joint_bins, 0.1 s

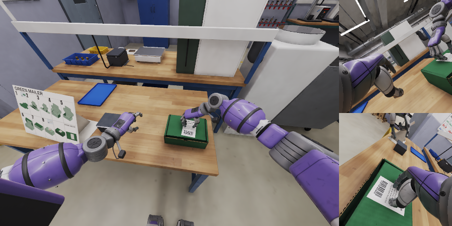R joints 63 26 -65 69 86 -60 -55, 495 -54 98, 1 -1 -100, 14 99 -1, 33, tips 15 22 124, 21 70 125, 4 70 124, -12 72 121. L joints 7 64 -37 121 134 29 -81, 427 211 174, 62 -19 -76, -73 21 -65, 33, tips 15 -13 124, 15 -80 125, 7 -44 74, -10 -40 66. Torso joints 531. Base. Head 7 47. Camera 92 10 626, 67 9 -73, 13 -99 0

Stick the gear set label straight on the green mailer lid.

129 129 128 130 128 127 130 91 128 128 128 128 128 128 128 128 128 128 128 128 127 128 130 127 126 127 130 88 128 128 128 128 128 128 128 128 128 128 128 128 128 128 128 128 128 128
